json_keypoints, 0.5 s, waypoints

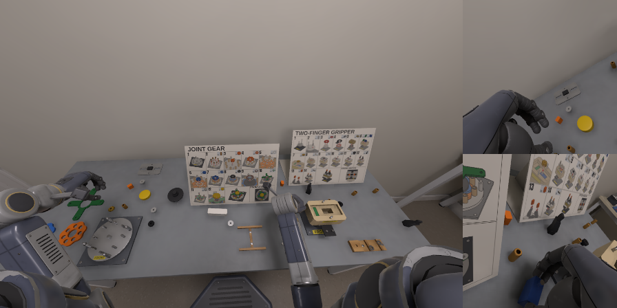R 414 -277 34, 0 0 -100, 54 -84 0, 36, tips 15 20 124, 24 71 125, 6 71 125, -10 40 63, -21 39 57. L 411 442 252, 17 3 -98, -97 -17 -17, 18, tips 15 -30 124, 24 -64 125, 6 -63 126, -10 -40 66, -21 -39 59. Base. Head -3 46. Camera 113 -3 726, 70 -3 -72, -5 -100 0
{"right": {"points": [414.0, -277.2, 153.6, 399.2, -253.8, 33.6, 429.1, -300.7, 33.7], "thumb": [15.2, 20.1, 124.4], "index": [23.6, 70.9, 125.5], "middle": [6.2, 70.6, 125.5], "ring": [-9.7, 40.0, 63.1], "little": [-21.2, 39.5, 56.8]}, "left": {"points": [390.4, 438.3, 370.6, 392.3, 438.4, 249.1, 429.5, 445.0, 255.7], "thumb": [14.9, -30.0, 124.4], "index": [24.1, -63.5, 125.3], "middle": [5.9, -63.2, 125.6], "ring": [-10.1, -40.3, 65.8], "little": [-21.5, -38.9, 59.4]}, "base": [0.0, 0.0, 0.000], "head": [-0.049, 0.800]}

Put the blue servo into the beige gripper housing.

{"right": {"points": [415.1, -276.4, 163.1, 404.0, -259.4, 43.0, 426.3, -294.0, 43.1], "thumb": [15.8, 31.6, 122.6], "index": [22.7, 64.9, 124.5], "middle": [6.2, 64.6, 123.1], "ring": [-9.6, 41.0, 57.5], "little": [-20.7, 40.2, 52.8]}, "left": {"points": [390.5, 438.2, 370.6, 392.5, 438.3, 249.1, 429.4, 444.9, 255.7], "thumb": [15.1, -30.1, 124.4], "index": [23.2, -62.8, 125.2], "ring": [-10.2, -39.6, 65.0], "little": [-20.9, -38.2, 58.7]}, "base": [-0.7, 0.7, 0.000]}
